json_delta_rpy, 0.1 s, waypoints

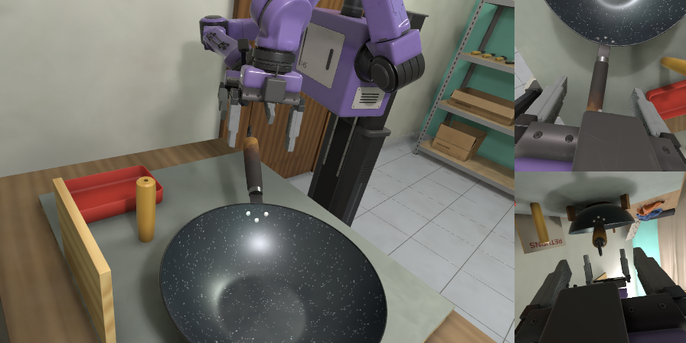R 441 225 193, 25 91 -34, -96 27 0, 94. L 485 383 209, 4 13 -99, 96 -28 0, 94. Base. Camera 758 858 463, -44 -75 -50, -90 41 16

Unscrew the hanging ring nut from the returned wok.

{"right": {"position": {"x": 8.4, "y": 18.2, "z": -10.0}, "rotation": {"roll": -0.6, "pitch": -0.1, "yaw": 0.1}, "grip": 0.57}, "left": {"position": {"x": 0.6, "y": -0.9, "z": -0.4}, "rotation": {"roll": 0.0, "pitch": 0.0, "yaw": -0.5}}, "base": {"forward": 0.1, "left": 0.0, "turn_left": 0.0}}
